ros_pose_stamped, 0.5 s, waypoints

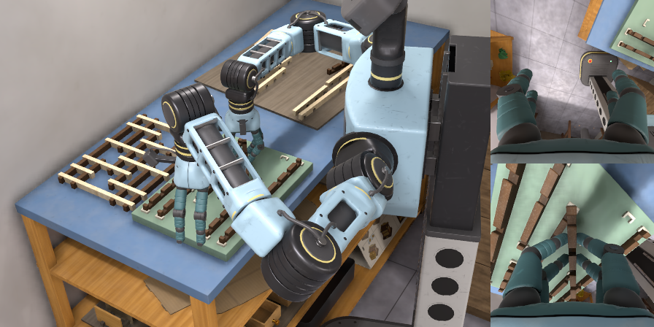R 389 -132 877, 0 0 -100, -96 -27 0, 6, tips 18 -11 131, 19 11 131, -19 11 131, -19 -11 131. L 342 330 1086, 0 0 -100, 0 -100 0, 112, tips 19 65 131, 19 -65 131, -19 -65 131, -19 65 131. Base. Camera -12 1232 1911, 23 -77 -60, -97 -24 -6
right_pose: {position: {x: 0.3888, y: -0.1316, z: 0.8772}, orientation: {x: 0.797, y: -0.604, z: -0.001, w: 0.001}}
right_gripper: {position: 0.0061}
right_thumb: {thumb_x: 0.0184, thumb_y: -0.0112, thumb_z: 0.1306}
right_index: {index_x: 0.0186, index_y: 0.0111, index_z: 0.1311}
right_middle: {middle_x: -0.0186, middle_y: 0.0115, middle_z: 0.1308}
right_ring: {ring_x: -0.0186, ring_y: -0.0109, ring_z: 0.1307}
left_pose: {position: {x: 0.3417, y: 0.3297, z: 1.0859}, orientation: {x: -1.000, y: 0.000, z: 0.001, w: 0.000}}
left_gripper: {position: 0.1117}
left_thumb: {thumb_x: 0.0186, thumb_y: 0.0651, thumb_z: 0.1311}
left_index: {index_x: 0.0186, index_y: -0.0650, index_z: 0.1311}
left_middle: {middle_x: -0.0186, middle_y: -0.0650, middle_z: 0.1311}
left_ring: {ring_x: -0.0186, ring_y: 0.0651, ring_z: 0.1311}
base: {forward: 0.0000, left: 0.0000, turn_left: 0.000}

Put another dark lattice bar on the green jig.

right_pose: {position: {x: 0.3948, y: -0.0807, z: 0.8777}, orientation: {x: 0.645, y: -0.764, z: -0.004, w: 0.001}}
right_gripper: {position: 0.0000}
right_thumb: {thumb_x: 0.0185, thumb_y: 0.0005, thumb_z: 0.1253}
right_index: {index_x: 0.0186, index_y: -0.0077, index_z: 0.1220}
right_middle: {middle_x: -0.0186, middle_y: -0.0066, middle_z: 0.1218}
right_ring: {ring_x: -0.0186, ring_y: 0.0071, ring_z: 0.1215}
left_pose: {position: {x: 0.3415, y: 0.3295, z: 1.0858}, orientation: {x: -1.000, y: 0.000, z: 0.001, w: 0.000}}
left_index: {index_x: 0.0186, index_y: -0.0652, index_z: 0.1311}
left_middle: {middle_x: -0.0186, middle_y: -0.0652, middle_z: 0.1311}
left_ring: {ring_x: -0.0186, ring_y: 0.0652, ring_z: 0.1311}
base: {forward: 0.0008, left: 0.0000, turn_left: -0.001}
